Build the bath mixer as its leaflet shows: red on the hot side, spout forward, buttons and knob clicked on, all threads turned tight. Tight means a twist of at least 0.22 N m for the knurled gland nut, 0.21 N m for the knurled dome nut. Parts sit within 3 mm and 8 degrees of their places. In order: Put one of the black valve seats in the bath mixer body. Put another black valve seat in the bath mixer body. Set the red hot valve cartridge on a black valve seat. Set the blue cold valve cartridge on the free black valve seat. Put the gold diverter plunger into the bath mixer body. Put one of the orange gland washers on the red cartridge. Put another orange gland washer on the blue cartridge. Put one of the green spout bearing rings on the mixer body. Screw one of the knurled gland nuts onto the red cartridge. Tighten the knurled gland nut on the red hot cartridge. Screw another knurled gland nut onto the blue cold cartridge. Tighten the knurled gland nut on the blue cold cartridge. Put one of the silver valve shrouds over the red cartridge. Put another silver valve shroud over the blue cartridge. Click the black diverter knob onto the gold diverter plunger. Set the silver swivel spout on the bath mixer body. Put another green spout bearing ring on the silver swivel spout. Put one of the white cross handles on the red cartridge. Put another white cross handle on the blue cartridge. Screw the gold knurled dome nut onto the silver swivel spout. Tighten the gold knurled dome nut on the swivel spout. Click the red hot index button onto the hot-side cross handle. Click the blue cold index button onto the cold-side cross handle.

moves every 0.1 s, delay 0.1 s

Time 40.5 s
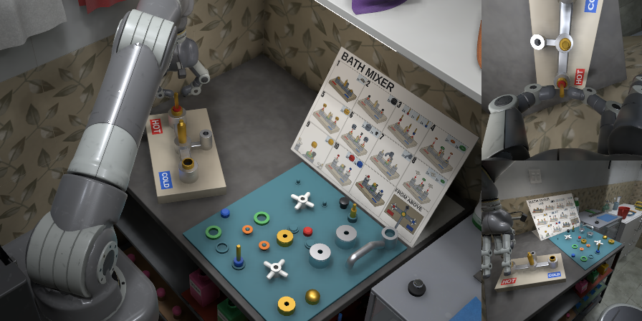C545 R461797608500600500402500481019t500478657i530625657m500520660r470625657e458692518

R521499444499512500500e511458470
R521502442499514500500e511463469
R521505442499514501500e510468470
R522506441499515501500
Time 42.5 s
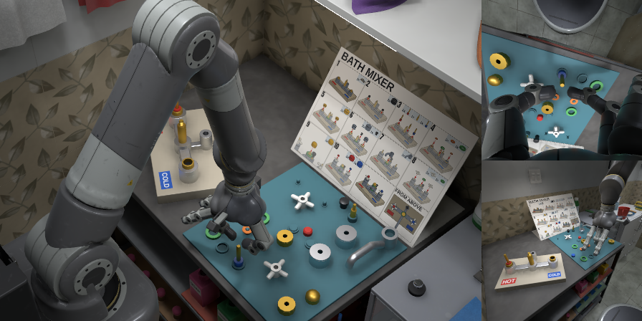C545 R499812504500600500421500561019t500478657i530625657m500520660r470625657e476652471

hold
hold
hold
hold
R499505501
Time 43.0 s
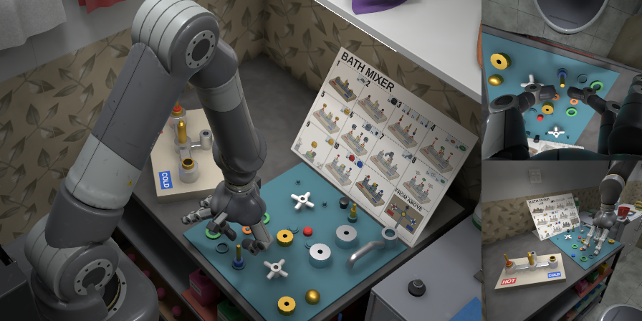C545 R499812504500600500421500561019t500478657i530625657m500520660r470625657e476652471

R499511502
R499515502
R499517501
R499514500
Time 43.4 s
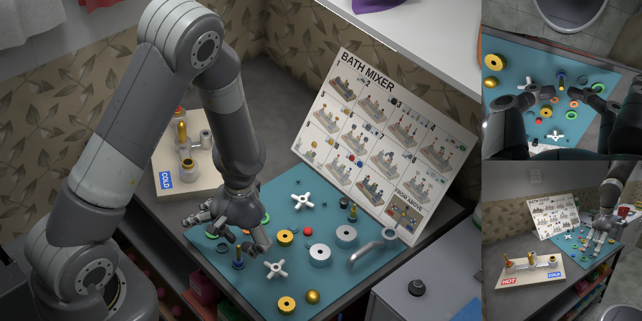C545 R499817505500600500421500561019t500478657i530625657m500520660r470625657e479657475

R500509500
hold
hold
hold
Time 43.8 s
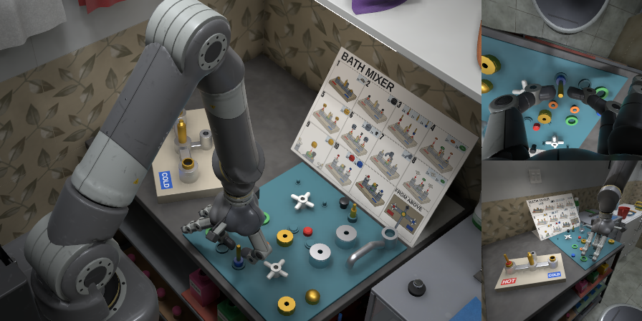C545 R498820505500600500421500561019t500478657i530625657m500520660r470625657e480658477

hold
Rt500504501m500496500
Rt500505501m500495500
Rm500495500
Rt500504500m500495500
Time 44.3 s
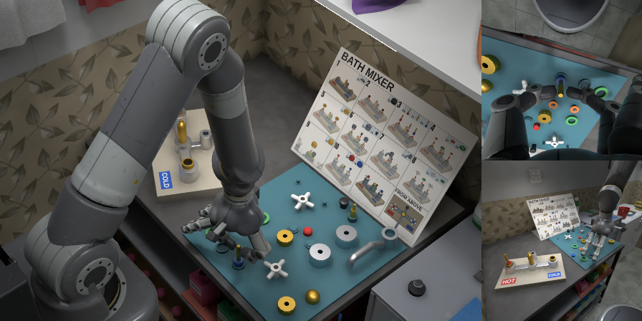C545 R498820505500600500421500561013t500480658i530625657m500517660r470625657e480658477

Rt500504500m500495500
Rt500501500m500498500
Rt500500498m500498498r500499501
Rt500502497i500496503m500495496r500496504
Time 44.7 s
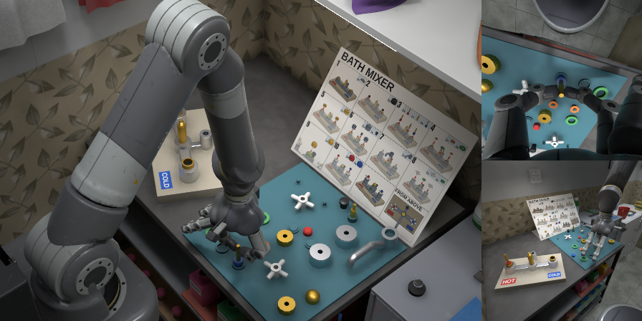C545 R498820505500600500421500561007t500483658i530625657m500513660r470624657e480658477

Rt500504497i500492506m500493496r500493506
R500494500i500493506r500491507
R498488503t500504498i500492506m500493497r500491507
R493484513i500492506r500494504
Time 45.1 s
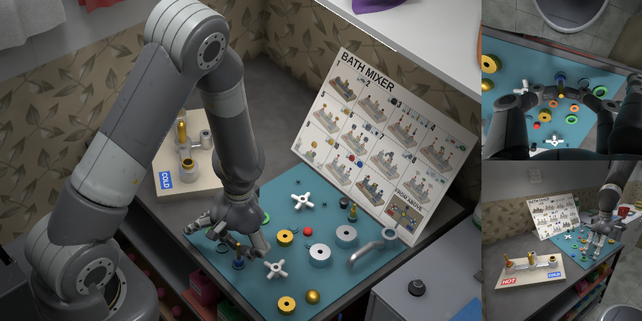C545 R498818505500600500421500561006t500483657i530616664m500512659r470612668e479656476

R488482524i500492506r500497502
R481481539i500492505e476493510
R475480549i500492505
R473481554
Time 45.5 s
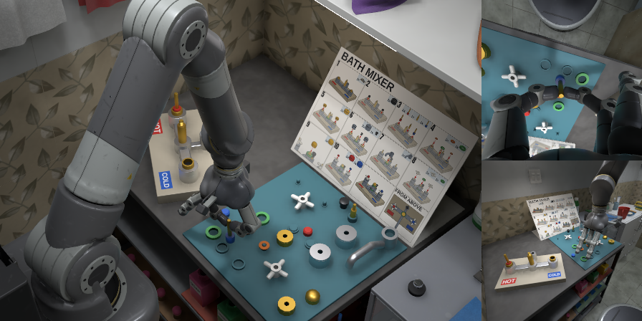C545 R490809521500600500421500561005t500483657i530606671m500512659r470606672e469653479

R473482555i500493503r500502498
R473484555
R473485554i500495502
R473487553i500495502
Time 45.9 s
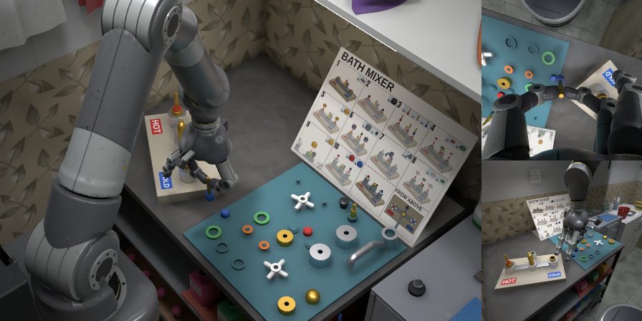C545 R478802546500600499421501561005t500483657i530599674m500512659r470602674e461655487

R475489550
R479492542
R484495533
R490498522
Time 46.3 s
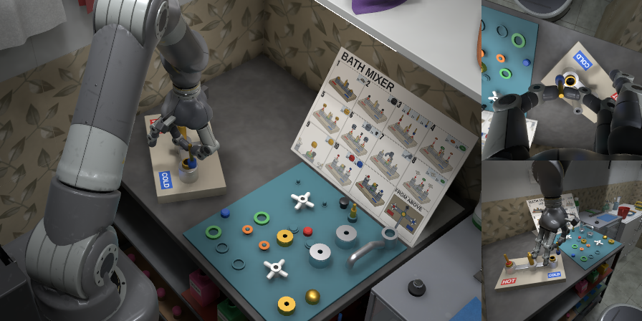C545 R469798565500600499421501561005t500483657i530595676m500512659r470602674e457660495

R494501512
R498501505
hold
R500500500501500500500
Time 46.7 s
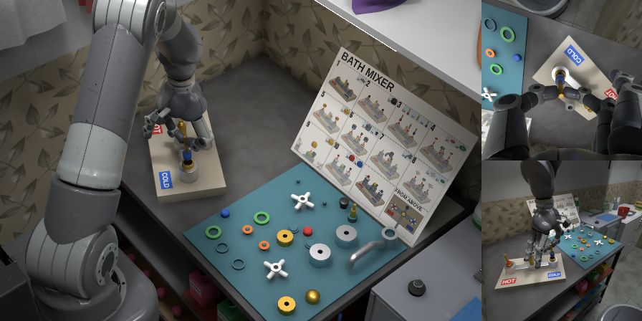C545 R467798568500600499421500561005t500483657i530595676m500512659r470602674e456662497

hold
hold
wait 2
R501501499
R501503498502500501500
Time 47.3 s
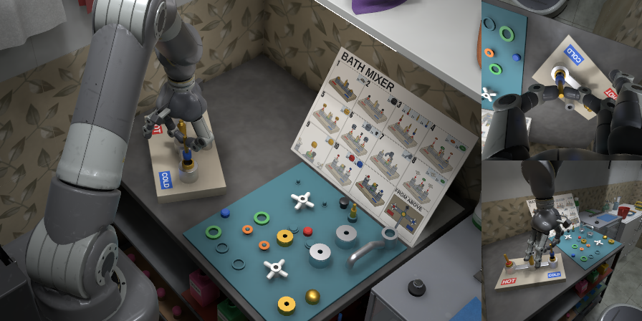C545 R467799568500600500421500561005t500483657i530595676m500512659r470602674e456662497

R501505498503500502500
R501505498503500502500
R501505499
R500505500501500501500
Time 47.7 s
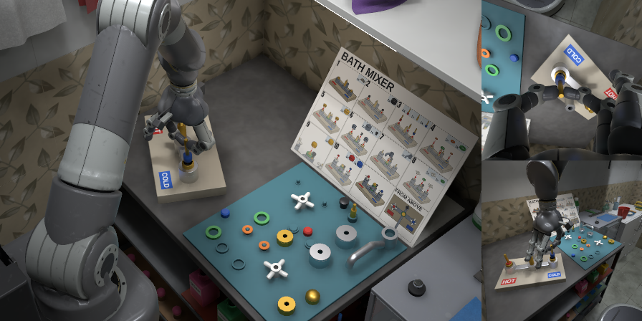C545 R468800568498600504421496561005t500483657i530595676m500512659r470602674e458661496

R500505500
R500505499
R500505499
R500505500
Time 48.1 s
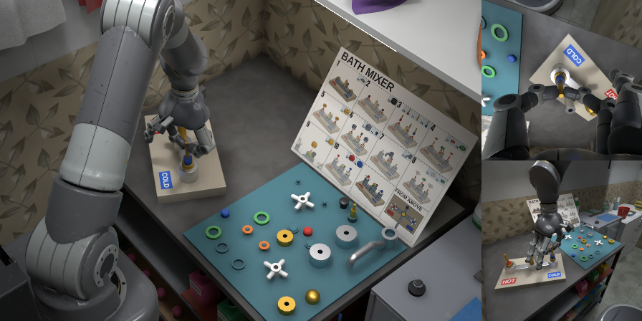C545 R468803568497600504421495561005t500483657i530595676m500512659r470602674e459662497

R500505500
R500505500e497503504
R500504500
hold
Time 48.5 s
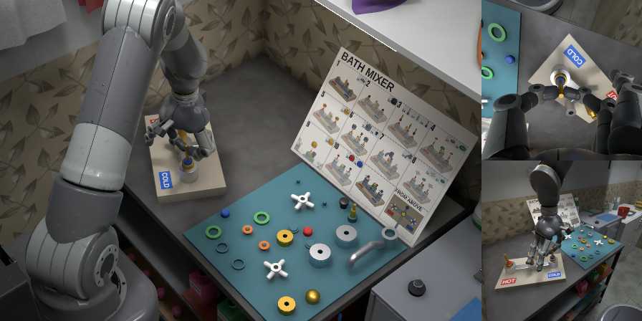C545 R468805568497600504421495561005t500483657i530595676m500512659r470602674e459664498

hold
hold
hold
Rt500503499m500495497r500505497
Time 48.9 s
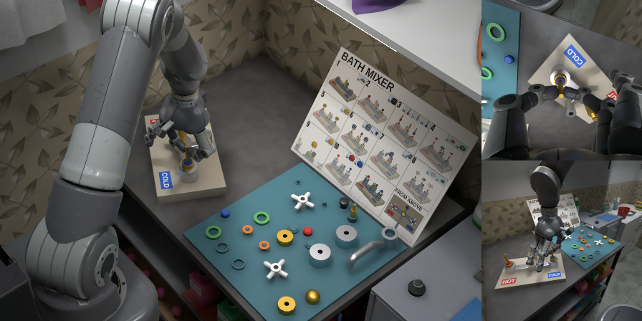C545 R468806568497600504421495561005t500483657i530595676m500512659r470602674e459664499

Rt500501500m500498499r500502499
Rt500499500m500501500r500501500
Rt500498500m500502500r500499500
Rt500496500m500503500
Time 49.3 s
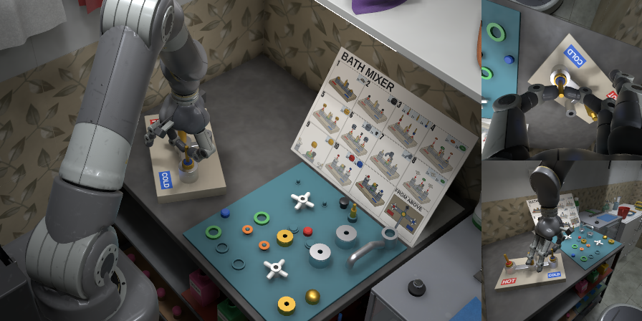C545 R468806568497600504421495561008t500482658i530595676m500514660r470602674e459664499

Rt500495500m500504500r500497502
Rt500494500i500514493m500507500r500510494
Rt500496500i500520489r500515490
Rt500498500m500504500r500518487
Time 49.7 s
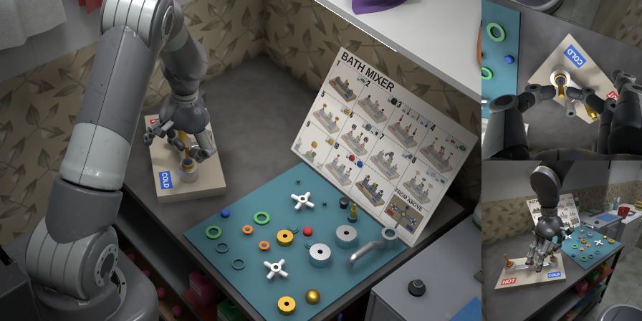C545 R468806568497600504421495561019t500477658i530602672m500519660r470606671e459664499

Ri500515489
R500499500i500511491r500506495
R500493500i500509493r500505495
R501485499r500505496
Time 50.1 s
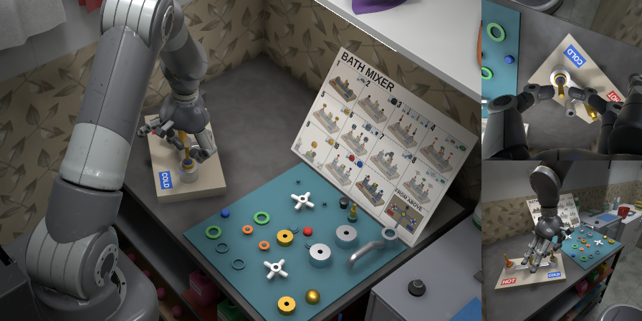C545 R468804568497600504421495561022t500476657i530622659m500521660r470618663e459663498

R506481497498500499500r500505496
R514481496496500498500r500503497
R530488492497502498500r500504496
R546495488498503499500
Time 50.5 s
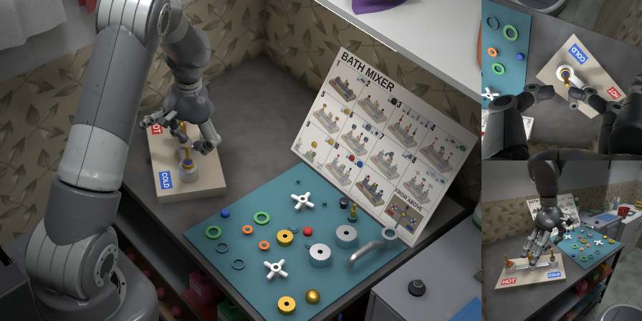C545 R472797566499600501421498561023t500476658i530625657m500521660r470621660e458661495

R556500484499505500500
R558505483500507500500
R558508483500507500500
R558509483500507499500
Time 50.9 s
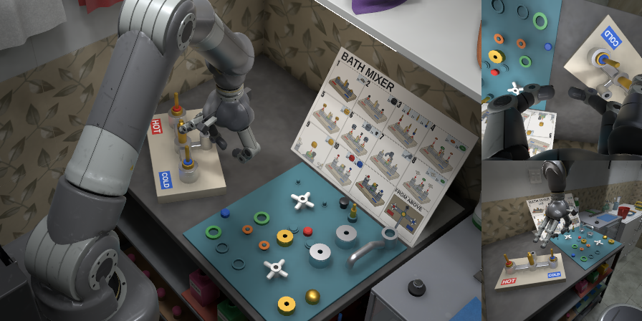C545 R497798559500600500427499568023t500476658i530624657m500521660r470625657e467662492

R559510482500507499500
R558510482500507500500
R558511483500507500500
R558512483500507500500
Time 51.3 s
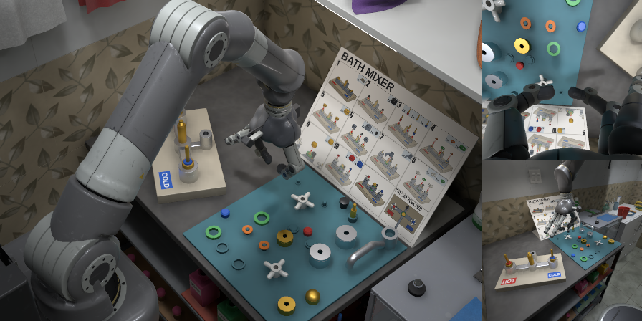C545 R523803551499600500434500575023t500476658i530624657m500521660r470625657e480667490

R557514483500507499500
R557514483500507499500e525523499
R554514485501506499500
R549514486501506499500
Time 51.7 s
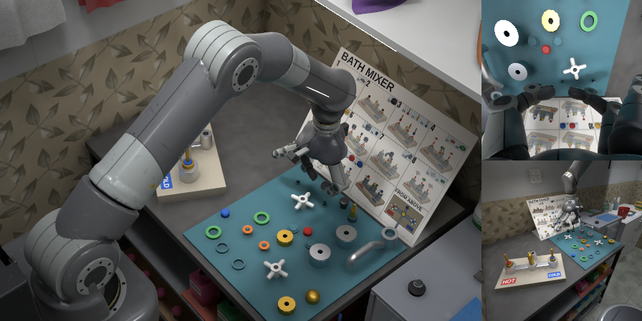C545 R551810543500600500444500583023t500476658i530624657m500521660r470625657e495680488

R541512487500504499500
R531510491500502500500
R520508495
R511506497501501499500
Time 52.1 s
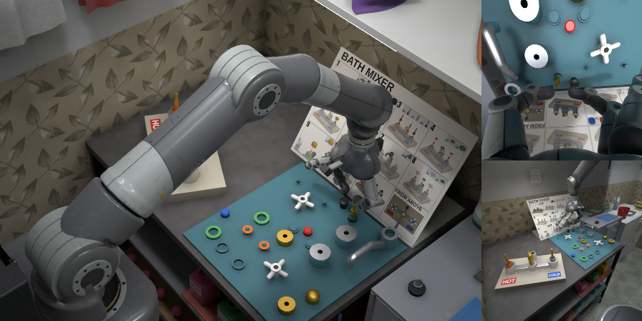C545 R565814539499600500447500585023t500476658i530624657m500521660r470625657e502688487

R504503499
hold
R500500500
hold
hold
